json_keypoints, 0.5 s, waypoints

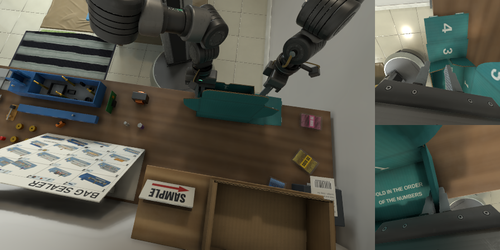R 498 -7 808, 28 -11 -95, -38 -92 0, 9. L 562 228 875, 6 -8 -99, 75 -66 10, 35. Base. Camera 781 -104 1456, -26 3 -97, 23 97 -3
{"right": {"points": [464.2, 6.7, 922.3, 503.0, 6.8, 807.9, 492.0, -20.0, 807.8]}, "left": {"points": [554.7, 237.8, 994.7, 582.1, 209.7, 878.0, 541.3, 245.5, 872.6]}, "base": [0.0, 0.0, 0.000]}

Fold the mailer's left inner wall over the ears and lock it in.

{"right": {"points": [461.6, 0.7, 958.7, 502.4, 10.5, 843.7, 479.6, -32.8, 842.3]}, "left": {"points": [507.7, 285.2, 971.8, 544.2, 258.0, 859.1, 530.1, 293.0, 852.6]}, "base": [0.1, 0.0, 0.000]}
